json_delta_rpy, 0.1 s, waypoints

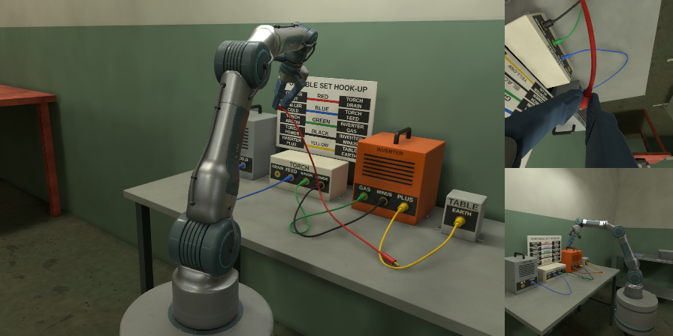R 628 117 1212, 25 41 -88, -72 69 11, 12. Base. Camera -634 -469 1405, 84 45 -29, 48 -88 2

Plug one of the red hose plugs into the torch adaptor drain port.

{"arm": {"position": {"x": -0.4, "y": 2.5, "z": -0.7}, "rotation": {"roll": -0.2, "pitch": 0.0, "yaw": 0.5}, "grip": 0.00}, "base": {"forward": 8.2, "left": 50.5, "turn_left": 0.0}}
